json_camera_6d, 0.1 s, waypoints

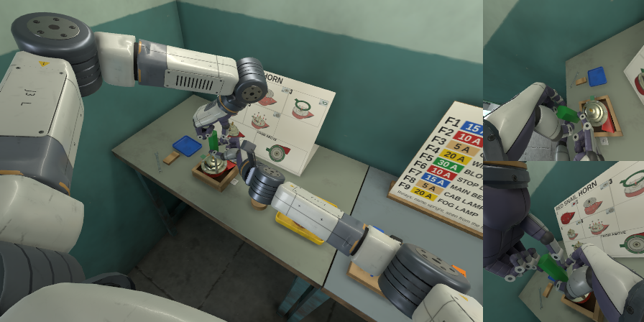R -76 -39 681, -88 -7 47, 39 -68 62, 11, tips 15 28 124, 15 64 125, 6 45 63, -10 42 56, -22 42 51. L -82 -68 652, 0 67 74, 97 18 -16, 24, tips 15 -19 124, 15 -74 126, 7 -44 74, -10 -40 66, -22 -40 59. Base. Head 24 48. Camera 645, 0 -67 -74
{"right": {"position": [-0.076, -0.039, 0.681], "rotation": [-0.283, -0.727, -0.625, 0.387, -0.683, 0.619], "gripper": 0.011, "thumb": [0.015, 0.028, 0.124], "index": [0.015, 0.064, 0.125], "middle": [0.006, 0.045, 0.063], "ring": [-0.010, 0.042, 0.056], "little": [-0.022, 0.042, 0.051]}, "left": {"position": [-0.082, -0.068, 0.652], "rotation": [0.237, -0.721, 0.651, 0.971, 0.178, -0.157], "gripper": 0.024, "thumb": [0.015, -0.019, 0.124], "index": [0.015, -0.074, 0.126], "middle": [0.007, -0.044, 0.074], "ring": [-0.010, -0.040, 0.066], "little": [-0.022, -0.040, 0.059]}, "base": [0.000, 0.000, 0.000], "head": [0.420, 0.838]}

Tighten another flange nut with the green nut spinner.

{"right": {"position": [-0.076, -0.039, 0.681], "rotation": [-0.283, -0.728, -0.624, 0.392, -0.682, 0.617], "gripper": 0.000, "thumb": [0.016, 0.040, 0.120], "index": [0.017, 0.053, 0.122], "middle": [0.006, 0.045, 0.063], "ring": [-0.011, 0.042, 0.056], "little": [-0.021, 0.042, 0.051]}, "left": {"position": [-0.081, -0.068, 0.651], "rotation": [-0.144, -0.735, 0.663, 0.990, -0.106, 0.098], "gripper": 0.025, "thumb": [0.015, -0.020, 0.124], "index": [0.015, -0.074, 0.126], "middle": [0.006, -0.044, 0.073], "ring": [-0.010, -0.040, 0.066], "little": [-0.021, -0.040, 0.059]}, "base": [0.000, 0.000, 0.000], "head": [0.418, 0.837]}
